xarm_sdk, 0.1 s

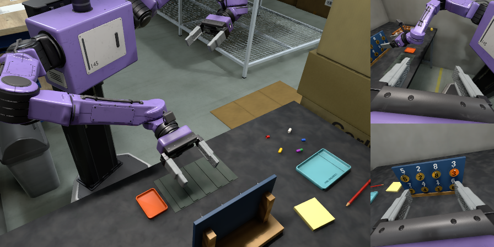R 670 -221 995, 91 -29 -28, -30 -95 1, 94. L 440 143 1139, -14 -92 -37, -97 21 -14, 94. Camera 904 -635 1554, -42 63 -65, 83 56 1
right.set_servo_cartesian([670.4, -221.0, 995.4, 178.1, -73.7, -15.7])
right.set_gripper_position(846)
left.set_servo_cartesian([440.3, 142.7, 1139.3, -159.2, -66.6, -121.3])
left.set_gripper_position(850)

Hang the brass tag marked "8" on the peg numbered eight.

right.set_servo_cartesian([638.2, -205.1, 1002.9, 179.4, -65.5, -14.9])
left.set_servo_cartesian([440.6, 142.7, 1139.1, -159.2, -66.6, -121.3])
